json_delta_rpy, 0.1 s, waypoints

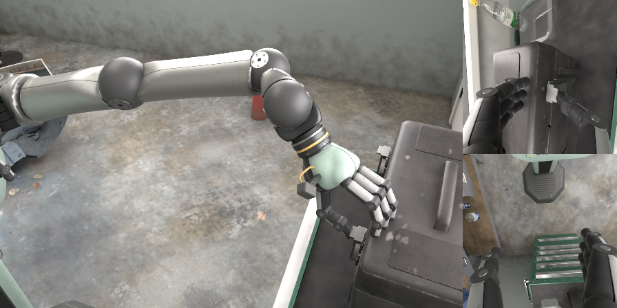R 327 -76 291, 0 0 -100, 0 100 0, 126, tips 0 -75 145, 23 74 147, 0 74 147, -23 74 147. L 886 169 176, 65 -27 -71, -73 6 -69, 47, tips 0 35 145, 23 -24 145, 0 -30 146, -23 -34 146. Camera 886 -330 748, -31 68 -66, 93 37 -6

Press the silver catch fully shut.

{"right": {"position": {"x": 0.5, "y": 0.0, "z": 0.0}}, "left": {"position": {"x": -8.8, "y": 0.0, "z": -7.8}, "rotation": {"roll": 0.0, "pitch": 2.6, "yaw": 0.0}, "grip": 0.26, "thumb": {"thumb_x": 0.0, "thumb_y": 0.3, "thumb_z": -0.9}, "index": {"index_x": 0.0, "index_y": -1.0, "index_z": 0.0}, "middle": {"middle_x": 0.0, "middle_y": -1.0, "middle_z": 0.0}, "ring": {"ring_x": 0.0, "ring_y": -1.0, "ring_z": 0.0}}}
